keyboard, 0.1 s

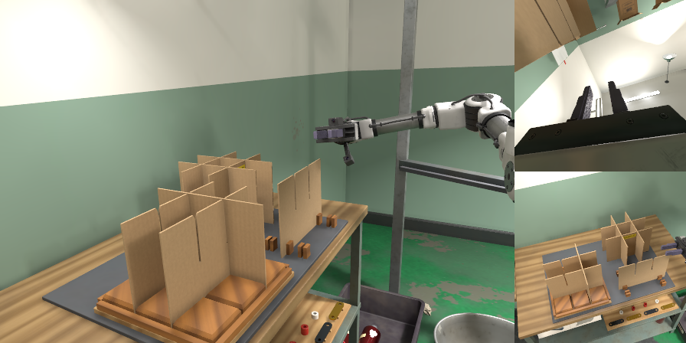R 170 180 1001, -52 -14 -84, 85 -13 -50, 30. Base. Camera 458, -1 26 96, 100 4 0

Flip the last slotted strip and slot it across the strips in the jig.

> a5 f12 w10 i3
